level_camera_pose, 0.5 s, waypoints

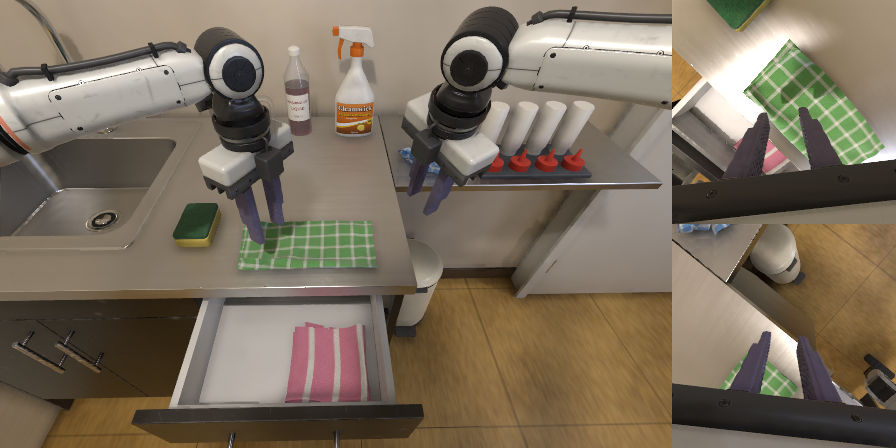R 150 354 406, 2 97 24, 50 20 -84, 35. L -117 380 363, 0 100 1, 53 -1 85, 40. Base. Head 0 46. Camera 1372, 0 72 70, 100 0 0
R538588352502597524550520416035 L471595341500600501553499585040 B500500500 E500500

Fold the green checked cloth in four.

R549586362502594535573523436035 L475597343500600500577500564043
